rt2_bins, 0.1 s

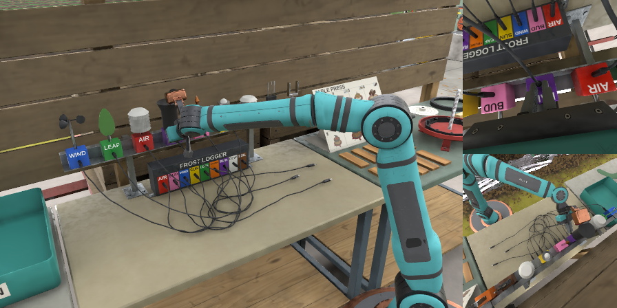R 809 445 231, 81 -5 -58, 6 100 -1, 11. Camera -346 925 768, 76 -47 -44, -54 -84 -4

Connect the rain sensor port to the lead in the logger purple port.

0 128 128 128 128 128 128 200
